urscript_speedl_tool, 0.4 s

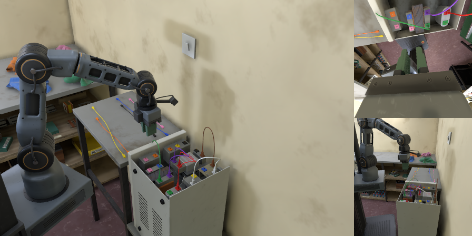R -95 719 1017, 3 100 3, 58 1 -82, 18. Camera 968, 0 55 84, 100 -1 0

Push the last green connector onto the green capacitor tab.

speedl(in_tool([0.145, -0.213, 0.035, -0.02, 0.07, 0.00]), a=5)
rq_move(207)
